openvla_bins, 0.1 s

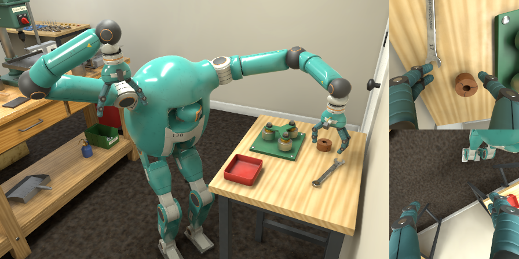R -233 -75 1014, 6 86 50, 85 -30 42, 126, tips 0 -75 146, 12 74 147, -12 74 147. L 518 58 1213, 5 86 51, -72 -32 62, 85, tips 0 55 146, 12 -48 147, -12 -48 147. Base. Camera 1591, -5 -86 -50

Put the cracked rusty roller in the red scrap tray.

128 128 128 128 128 128 255 128 128 128 128 128 128 128 128 128 131 121 138 128 127 128 152 128 126 128 128 129 128 128 129 128 128 128 128
